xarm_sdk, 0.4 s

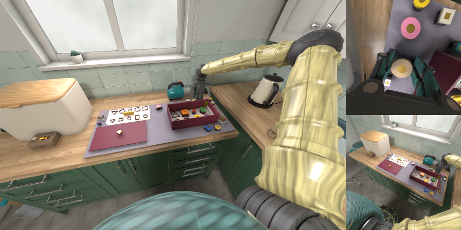R 785 -481 45, 0 0 -100, -99 13 0, 51. Base. Head -20 42. Camera 129 -30 581, 69 -26 -67, -35 -94 0
arm.set_servo_cartesian([785.2, -480.5, 45.3, -180.0, 0.0, -97.7])
arm.set_gripper_position(387)
base.move(0.0, 0.0, 0.0)
head.move(-20.3, 42.2)

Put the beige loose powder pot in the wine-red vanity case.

arm.set_servo_cartesian([785.2, -481.1, 48.1, -180.0, 0.1, -97.8])
arm.set_gripper_position(333)
